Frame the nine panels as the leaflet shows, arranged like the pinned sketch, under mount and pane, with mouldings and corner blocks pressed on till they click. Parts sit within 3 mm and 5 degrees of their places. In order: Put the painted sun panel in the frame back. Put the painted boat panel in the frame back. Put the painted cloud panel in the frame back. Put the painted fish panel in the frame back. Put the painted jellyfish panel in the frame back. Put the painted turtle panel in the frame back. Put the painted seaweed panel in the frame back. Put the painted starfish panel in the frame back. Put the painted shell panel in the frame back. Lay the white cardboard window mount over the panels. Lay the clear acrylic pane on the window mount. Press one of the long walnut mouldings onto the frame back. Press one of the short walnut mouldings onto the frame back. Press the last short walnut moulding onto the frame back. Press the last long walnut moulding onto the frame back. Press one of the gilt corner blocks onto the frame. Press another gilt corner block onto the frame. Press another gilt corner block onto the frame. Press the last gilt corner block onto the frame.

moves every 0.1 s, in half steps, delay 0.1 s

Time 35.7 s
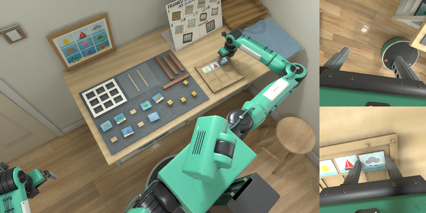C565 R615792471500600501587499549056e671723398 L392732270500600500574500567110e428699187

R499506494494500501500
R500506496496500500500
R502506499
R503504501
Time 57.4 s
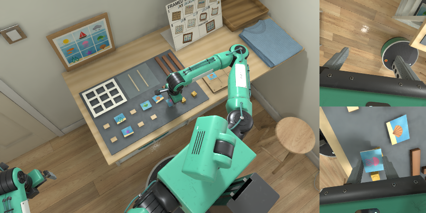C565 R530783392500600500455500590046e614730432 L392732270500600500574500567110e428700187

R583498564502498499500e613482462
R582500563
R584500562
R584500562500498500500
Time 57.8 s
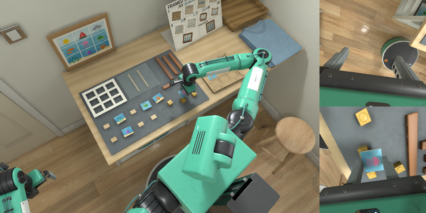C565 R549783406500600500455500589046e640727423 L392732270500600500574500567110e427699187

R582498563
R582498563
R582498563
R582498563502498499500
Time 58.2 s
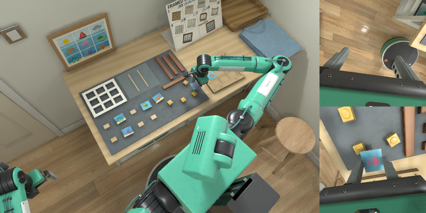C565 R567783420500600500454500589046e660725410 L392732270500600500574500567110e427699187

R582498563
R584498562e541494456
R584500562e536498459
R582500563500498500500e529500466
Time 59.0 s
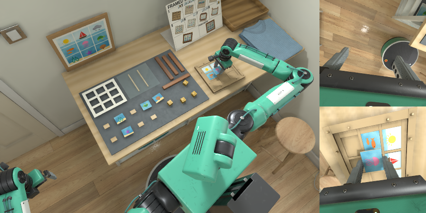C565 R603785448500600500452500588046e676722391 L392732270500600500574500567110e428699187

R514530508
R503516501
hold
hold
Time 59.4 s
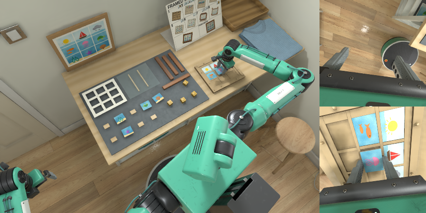C565 R608791452500600500452500588046e677721391 L392732270500600500574500567110e428699187

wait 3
R501498497
R498498497
hold
hold
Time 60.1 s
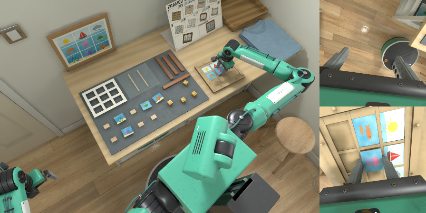C565 R608791451500600501452500588046e677721391 L392732270500600500574500567110e428699187

hold
R501504497496498500500
R500510496494498501500
R501510497496500500500
R502506499
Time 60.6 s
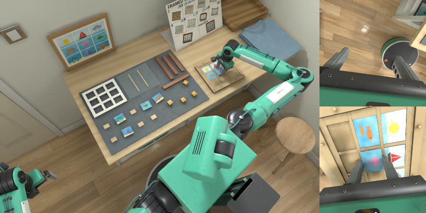C565 R607793451500600498451502587046e676721392 L392732270500600500574500567110e428699187

R503502501
R502500503
R501500502504500500500
R502502499507500500500
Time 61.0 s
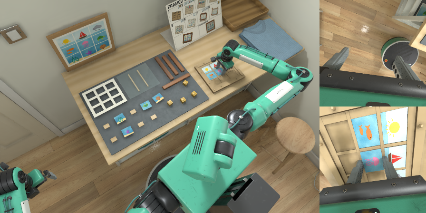C565 R608794451500600497452503587046e676721392 L392732270500600500574500567110e428699187

R501500497
R499498498503500501500
hold
hold
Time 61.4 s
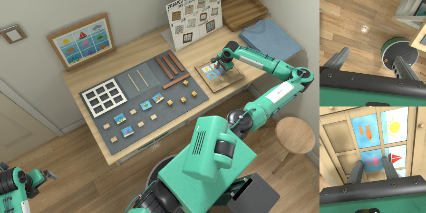C565 R608794451500600501451499587046e676721391 L392732270500600500574500567110e428699187

R501498497500500500504
hold
hold
hold
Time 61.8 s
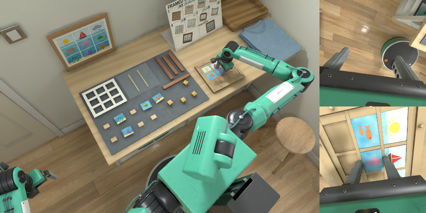C565 R608794451500600501451499587050e676721391 L392732270500600500574500567110e428699187

hold
hold
R502486499
R498470497
R477454486
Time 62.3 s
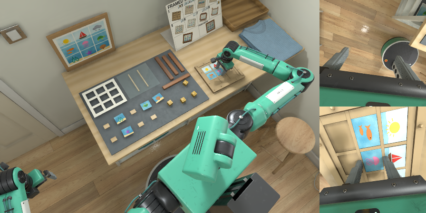C565 R608793451500600501451499587050e677721391 L392732270500600500574500567110e428699187

R456446473500500500503
R433460463499498498500
R418480454
R412494450
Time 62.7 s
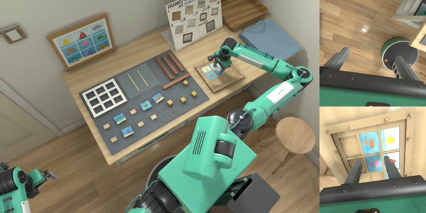C565 R598784446500600501451500587053e675721394 L392732270500600500574500567110e428699187

R412498450
R412498450501498502500
R412500448501498502504
R412500448498498501500
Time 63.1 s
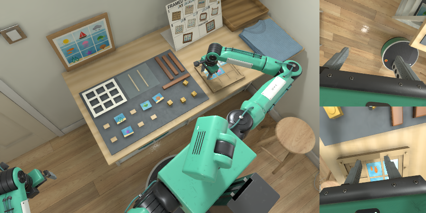C565 R578783436500600501450499587053e665724404 L392732270500600500574500567110e428699187

R412498450e428510560
R412498450500498500500e420504557
R411498449
R411500449
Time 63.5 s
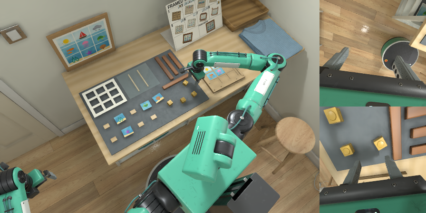C565 R558783425501600501449500586057e650726417 L392732270500600500574500567110e428699187

R412500450
R413500449498498501500
R413498449e398506536
R412498450501498502500e392502530
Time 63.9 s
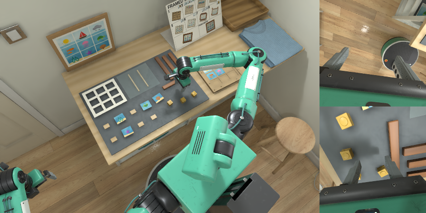C565 R538783414501600500449500586057e629729428 L392732270500600500574500567110e428699187

R412498450501498502500e391502524
R413498449e391504517
R413498449e391510510
R412498450499498503500e388510500
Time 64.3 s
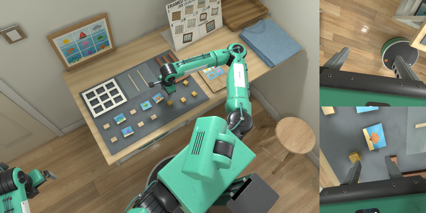C565 R517783403501600500448500585057e605729433 L392732270500600500574500567110e428700187

R413500449e395506496
R417504452500498500500
R428510457500498500500
R453516472
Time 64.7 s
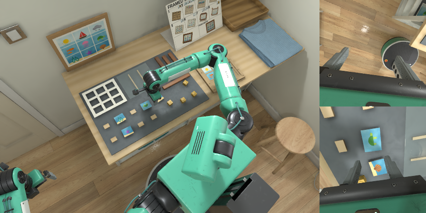C565 R497784392501600500447500585057e580731433 L392733270500600500574500567110e428700187

R481520488
R495512496
hold
hold
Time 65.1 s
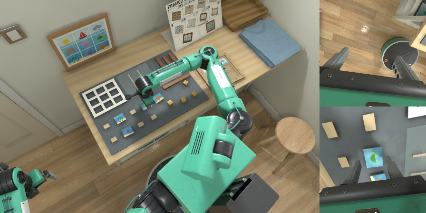C565 R490787388501600500446500584057e572733431 L392732270500600500574500567110e428699187

R503498501
hold
hold
R505498501
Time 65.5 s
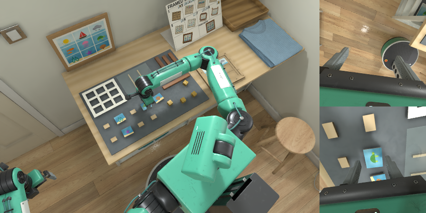C565 R490787388500600500446500584057e572733431 L392732270500600500574500567110e428699187

hold
hold
hold
R504512502500502500500
R505524504498506501500
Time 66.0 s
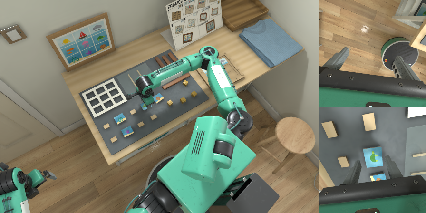C565 R490787388500600500446500584057e573733431 L392732270500600500574500567110e428699187

R505526504498506501500
R504522502500504500500
R503512501
hold
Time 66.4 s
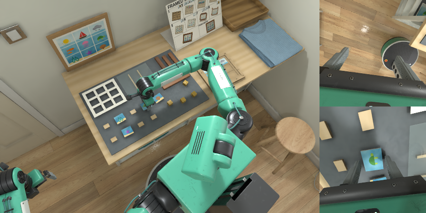C565 R491793389500600500449501586057e574736431 L392732270500600500574500567110e428699187

hold
R504498500501502502487
hold
R503498501500500500500
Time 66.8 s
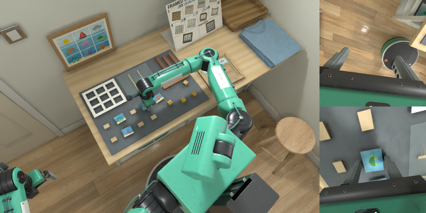C565 R491793389500600500450500587046e574737431 L392732270500600500574500567110e428699187

hold
hold
R502498499
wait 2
R503484501
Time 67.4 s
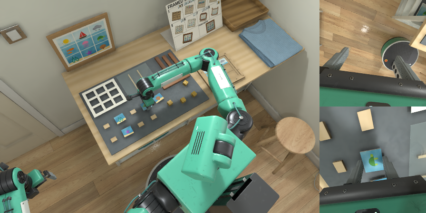C565 R491793389500600500450500587046e574737431 L392732270500600500574500567110e428699187

R507468503500504500500
R522458510500514500500
R542456519500526500500e541476510
R552468527500534500500e553480510
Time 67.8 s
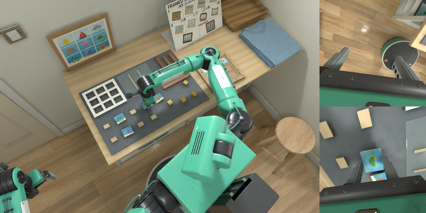C565 R493787390500600500454500589046e576734432 L391732270500600500574500567110e428699187

R554484528500536500500e559492509
R555494530500536500500e562498507
R555496530500538500500e563498504
R554498528500538500500e565498503
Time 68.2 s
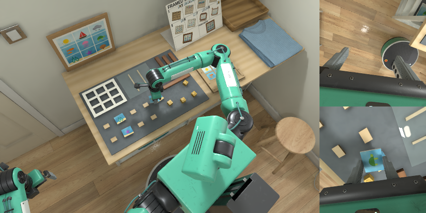C565 R504783396500600500480500598046e589731434 L392732270500600500574500567110e428700187

R554500528500536500500
R555500530500536500500
R555498530500536500500
R557498529500536500500
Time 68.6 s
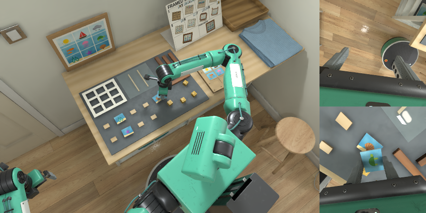C565 R516783403500600500509500600046e604731433 L392732270500600500574500567110e428700187

R554498528500538500500
R554500528500538500500
R554500528500536500500
R555500530500536500500
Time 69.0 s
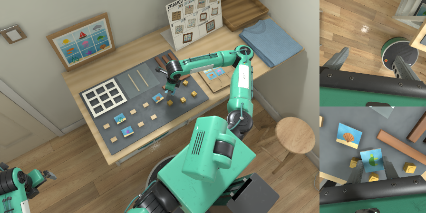C565 R528783409500600500537500593046e619731431 L392732270500600500574500567110e428700187

R555500530500536500500e559488481
R554498528500536500500
R554498528499536498500
R554500528499538498500
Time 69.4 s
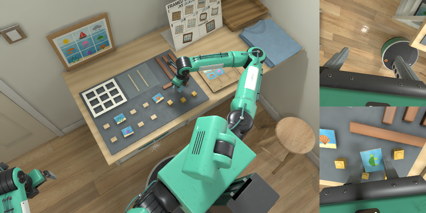C565 R540783416500600500562500579046e633729426 L392732270500600500574500567110e428699187

R555498530502538499500
R555498530502536499500
R554498528500536500500
R554500528500536500500
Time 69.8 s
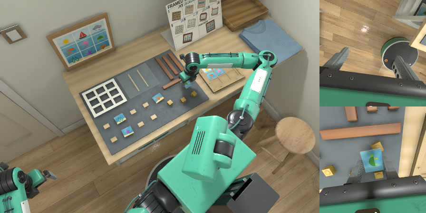C565 R552783422501600500582499558046e645728420 L392732270500600500574500567110e428699187

R554500528500536500500
R554498528500538500500
R554498528500538500500
R554498528500536500500
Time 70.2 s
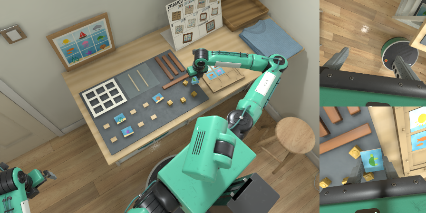C565 R564783428501600500595500532046e655726413 L392732270500600500574500567110e428699187

R554498528502536499500
R554500528502536499500
R554500528500536500500
R554498528500538500500
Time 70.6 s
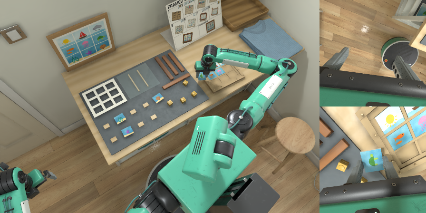C565 R576783435501600500600499504046e664724406 L392732270500600500574500567110e428699187

R553498526500538500500
R553498526500536500500
R554498528500536500500
R554498528500536500500
